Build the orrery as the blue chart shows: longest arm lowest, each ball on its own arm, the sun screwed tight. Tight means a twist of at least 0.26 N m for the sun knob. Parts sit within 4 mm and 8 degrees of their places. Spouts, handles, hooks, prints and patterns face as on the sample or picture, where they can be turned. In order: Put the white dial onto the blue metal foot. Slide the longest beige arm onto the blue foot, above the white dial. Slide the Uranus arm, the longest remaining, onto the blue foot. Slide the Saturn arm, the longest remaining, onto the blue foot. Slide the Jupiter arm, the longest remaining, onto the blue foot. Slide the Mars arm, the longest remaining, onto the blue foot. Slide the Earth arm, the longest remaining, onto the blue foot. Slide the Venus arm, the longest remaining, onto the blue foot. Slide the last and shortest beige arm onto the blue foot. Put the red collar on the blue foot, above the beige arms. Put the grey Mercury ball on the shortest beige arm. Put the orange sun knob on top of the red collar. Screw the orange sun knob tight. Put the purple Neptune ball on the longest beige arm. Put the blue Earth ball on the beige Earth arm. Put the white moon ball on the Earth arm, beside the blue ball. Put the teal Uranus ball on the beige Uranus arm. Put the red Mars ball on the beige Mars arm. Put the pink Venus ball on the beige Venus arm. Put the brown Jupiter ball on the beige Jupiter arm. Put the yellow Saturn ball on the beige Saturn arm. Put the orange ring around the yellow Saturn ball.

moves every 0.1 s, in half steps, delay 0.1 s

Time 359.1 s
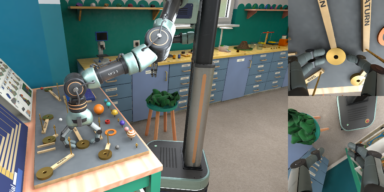C523 R522606612500600504478503403059t500461646i512538646m488538646e600532605 L446614403500600500596500529042t500530630i512471631m488471631e513527434

L502500501t500504501i500502500m500501500
Lt500492497i500504498m500504498
Lt500485493i500508495m500509495
Lt500480490i500512494m500513494
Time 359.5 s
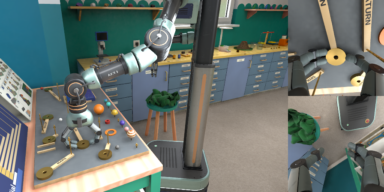C523 R522606612500600504478503403059t500461646i512538646m488538646e600532605 L446614403500600500596500529040t500529630i512473631m488472631e513527434

Lt500482492
hold
L502496501
L502490501
L501480503
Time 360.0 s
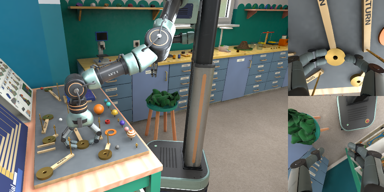C523 R522606612500600504478503403059t500461646i512538646m488538646e600532605 L446614403500600500596500529039t500528630i512472630m488472630e513527434

L502460501
L502442501
L501418503
L499402506500496500500
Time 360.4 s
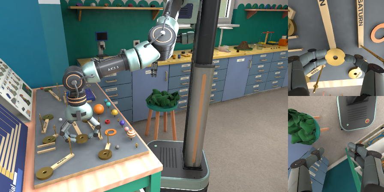C523 R522606612500600504478504403059t500461646i512538646m488538646e600532605 L446606403500600500596500529039t500528630i512472631m488472630e516525430

L490396520500488500500
L480406540500478500500
L466430564500466500500
L455456581500454500500
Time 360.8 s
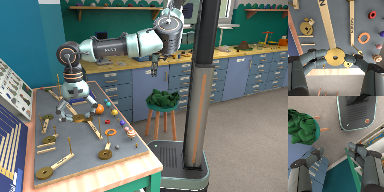C523 R522606612500600504477504403059t500461646i512538646m488538646e600532605 L443586408500600500592500539039t500528630i512472631m488472630e520517422

L447478594502448501500
L444488599502444501500
L444492599500444500500
L447492599500444500500
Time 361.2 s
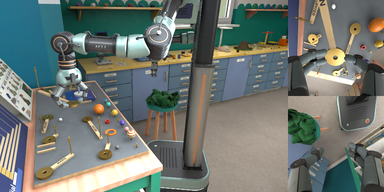C523 R522606612500600504478504403059t500461646i512538646m488538646e600532605 L432582427500600500572500569039t500528630i512472631m488472630e513524431

L449490602500444500500
L453490605500442500500
L459492606500442500500
L465492607500444500500
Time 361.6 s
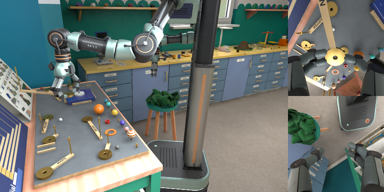C523 R522606612500600504478504403059t500461646i512538646m488538646e600532605 L420581450500600500534500594039t500528630i512472631m488472630e499533453

L471492609502444501500
L475490609501444503500
L482490611499444502500
L488492612500444500500
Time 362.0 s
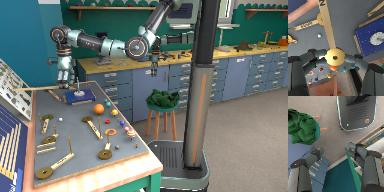C523 R522606612500600504477504403059t500461646i512538646m488538646e600532605 L415580469500600500500500600039t500528630i512472631m488472630e494536466

L491492611500444500500
L492492612500442500500
L491492607500446500500
L491492602502448501500
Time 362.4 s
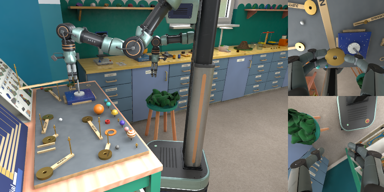C523 R522606612500600504478503403059t500461646i512538646m488538646e600532605 L412579492500600500461500592039t500528630i512472631m488472630e490537484

L492494589502456501500
L496494572500464500500
L499496548500476500500
L498496529500484500500
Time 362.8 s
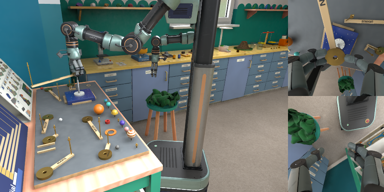C523 R522606612500600503477503403059t500461646i512538646m488538646e600532605 L410578510500600500435500576039t500528630i512472631m488472630e488534500

L500500512
L502502504
L503502499
hold
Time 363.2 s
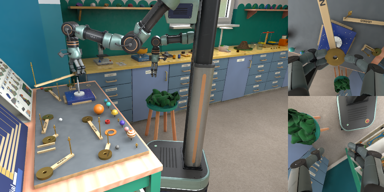C523 R522606612500600503478503403059t500461646i512538646m488538646e600532605 L410579512500600500432500574039t500528630i512472631m488472630e488534501

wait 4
L502498497
hold
hold
hold
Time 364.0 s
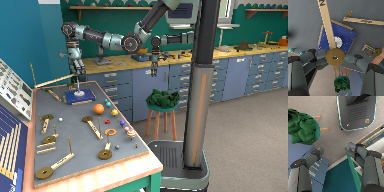C523 R522606612500600503478503403059t500461646i512538646m488538646e600532605 L410579512500600500432500574039t500528630i512472631m488472630e488534501

L501506498500498500500
L499514497
L499518497500498500500
L500518500
L502518501
